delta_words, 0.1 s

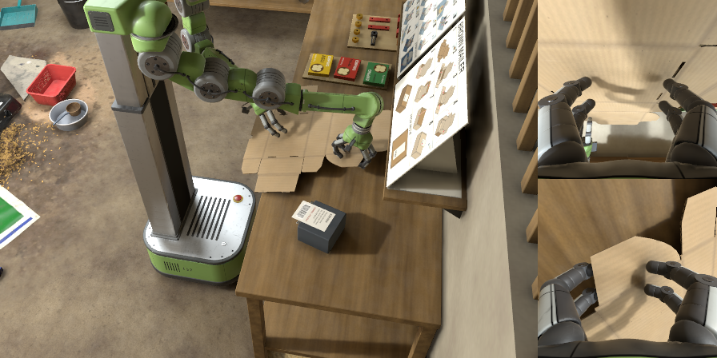R 225 1427 1303, -14 99 3, -85 -13 50, 46, tips 18 -31 131, 18 31 130, -18 31 131, -18 -31 131. L 0 1447 1517, 68 72 -13, 20 0 98, 100, tips 18 58 146, 18 -58 147, -18 -58 147, -18 58 146. Base. Camera 2286, -3 76 65, 100 4 0

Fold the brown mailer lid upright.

R right 1 tipaway 0 close 1t501501500i500500500m500500500r500500500 L right 15 down 8 near 3 tipnear 2 tipright 6 open 1t500500500i500500500m500500500r500500500
